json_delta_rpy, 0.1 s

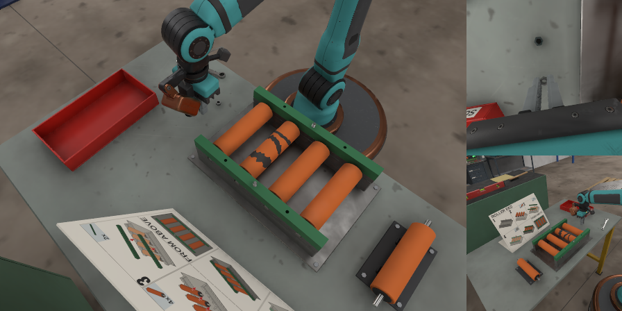R 584 18 35, 0 0 -100, -28 96 0, 12. Camera 784 497 650, -27 -43 -86, -83 55 -2

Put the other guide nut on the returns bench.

{"arm": {"position": {"x": -0.3, "y": -0.1, "z": -4.5}, "grip": 0.00}}
